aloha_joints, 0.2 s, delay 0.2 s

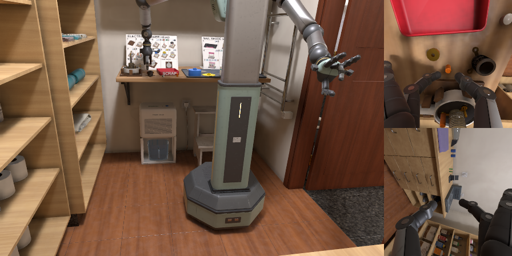R joints -42 24 -126 63 -4 -14 -58, -694 -149 1045, -92 25 -30, -32 -6 95, 44, tips 0 -31 145, 23 102 129, 0 30 147, -23 102 129. L joints 66 60 -92 67 -64 -2 97, 508 515 912, 0 0 -100, -100 0 0, 26, tips 0 23 145, 23 -103 129, 0 -21 146, -23 -102 129. Torso joints 913. Base. Camera -1508 470 1220, 92 -14 -37, -14 -99 4
[1.157, 1.042, -1.612, 1.165, -1.123, -0.035, 1.695, 0.21, 0.000, 0.023, 0.145, 0.023, -0.103, 0.129, 0.000, -0.021, 0.146, -0.023, -0.102, 0.129, -0.728, 0.426, -2.192, 1.106, -0.065, -0.249, -1.017, 0.35, 0.000, -0.031, 0.145, 0.023, 0.102, 0.129, 0.000, 0.030, 0.147, -0.023, 0.102, 0.129, 0.913, 0.000, 0.000, 0.000]

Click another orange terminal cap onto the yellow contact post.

[1.112, 1.000, -1.618, 1.095, -1.073, -0.021, 1.670, 0.14, 0.000, 0.019, 0.145, 0.023, -0.103, 0.129, 0.000, -0.017, 0.146, -0.023, -0.102, 0.130, -0.728, 0.426, -2.192, 1.105, -0.065, -0.248, -1.017, 0.35, 0.000, -0.032, 0.145, 0.023, 0.102, 0.130, 0.000, 0.030, 0.146, -0.023, 0.102, 0.130, 0.913, 0.000, 0.000, 0.000]
